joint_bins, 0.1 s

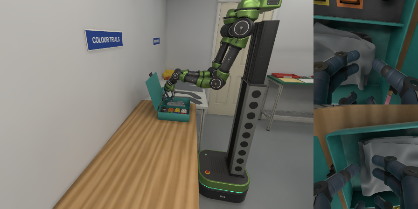R joints -20 9 88 -12 -59 -157, 568 -61 959, 0 5 -100, -100 -1 0, 19, tips 0 -19 146, 12 18 147, -12 17 147. L joints -23 11 86 -15 -59 -152, 568 32 958, 0 -5 -100, 100 0 0, 19, tips 0 19 146, 12 -18 147, -12 -18 147. Torso joints 799. Base. Camera 377 1436 1494, 20 -90 -38, -98 -21 0

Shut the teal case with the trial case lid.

128 126 134 128 123 127 38 128 128 128 128 128 128 128 128 128 127 126 134 128 123 127 38 128 128 128 128 128 128 128 128 128 128 128 128 128
